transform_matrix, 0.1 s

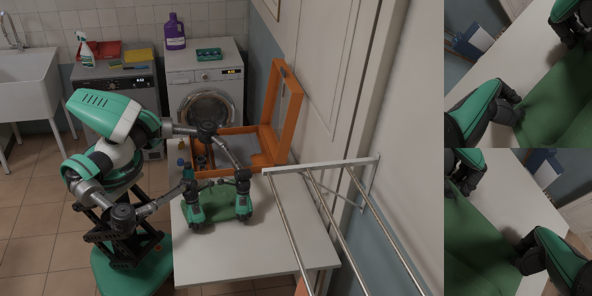R 483 36 17, -21 14 -97, 81 -53 -26, 3, tips 15 33 124, 22 51 126, 3 50 127, -13 47 122, -28 49 109. L 619 172 17, -14 20 -97, -52 82 24, 1, tips 16 -35 124, 21 -53 126, 3 -51 127, -13 -48 122, -28 -49 110. Base. Camera 1243 -937 1418, -43 66 -62, 85 53 -1
right matrix: 0.550 0.807 -0.214 0.483 0.835 -0.531 0.143 0.036 0.002 -0.257 -0.966 0.017; gripper: 0.003; thumb: 0.015 0.033 0.124; index: 0.022 0.051 0.126; middle: 0.003 0.050 0.127; ring: -0.013 0.047 0.122; little: -0.028 0.049 0.109
left matrix: -0.841 -0.525 -0.136 0.619 -0.542 0.816 0.203 0.172 0.004 0.244 -0.970 0.017; gripper: 0.001; thumb: 0.016 -0.035 0.124; index: 0.021 -0.053 0.126; middle: 0.003 -0.051 0.127; ring: -0.013 -0.048 0.122; little: -0.028 -0.049 0.110
base: 0.000 0.000 0.000

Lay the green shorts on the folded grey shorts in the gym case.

right matrix: 0.550 0.810 -0.205 0.482 0.835 -0.533 0.135 0.037 0.000 -0.245 -0.969 0.025; gripper: 0.000; thumb: 0.022 0.079 0.097; index: 0.018 0.023 0.111; middle: 0.006 0.034 0.117
left matrix: -0.840 -0.525 -0.137 0.620 -0.542 0.815 0.203 0.175 0.005 0.245 -0.970 0.026; gripper: 0.000; thumb: 0.022 -0.080 0.097; index: 0.018 -0.025 0.111; middle: 0.006 -0.034 0.117; ring: -0.013 -0.048 0.121
